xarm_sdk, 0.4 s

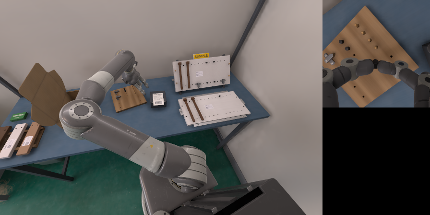R 716 53 133, 32 -8 -94, -68 -72 -17, 5, tips 0 -16 157, 30 95 176, 0 12 159, -30 99 175. Base. Head -23 53. Camera 9 128 746, 56 -24 -79, -39 -92 0
arm.set_servo_cartesian([715.6, 52.7, 132.8, -169.8, -16.5, -46.3])
arm.set_gripper_position(27)
arm.move_thumb(0.0, -16.1, 157.2)
arm.move_index(30.3, 95.2, 175.9)
arm.move_middle(0.0, 12.0, 159.3)
arm.move_ring(-30.3, 99.3, 174.9)
base.move(0.0, 0.0, 0.0)
head.move(-22.8, 52.6)

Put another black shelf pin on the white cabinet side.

arm.set_servo_cartesian([682.9, -23.5, 172.0, -160.6, -28.9, -48.8])
arm.set_gripper_position(0)
arm.move_thumb(0.0, -5.5, 150.9)
arm.move_index(30.3, 95.0, 176.0)
arm.move_middle(0.0, -5.0, 149.7)
arm.move_ring(-30.3, 99.1, 175.0)
base.move(0.1, 0.0, 0.0)
head.move(-22.7, 52.6)
